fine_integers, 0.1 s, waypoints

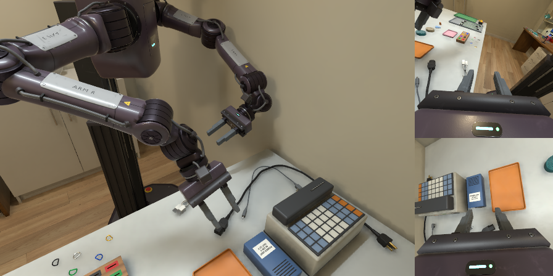R 376 -538 145, 50 -27 -82, -78 -55 -29, 50. L 353 -228 164, -78 -52 -35, -60 77 19, 44. Camera 351 -916 617, -3 83 -55, 100 2 -2
37585,-53818,14524,-25882,14902,-9275,4958,35278,-22805,16397,7537,-17883,2536,4438

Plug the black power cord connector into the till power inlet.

37804,-52523,12315,-24850,18224,-8293,4958,34698,-23506,14763,8323,-15591,3129,4438
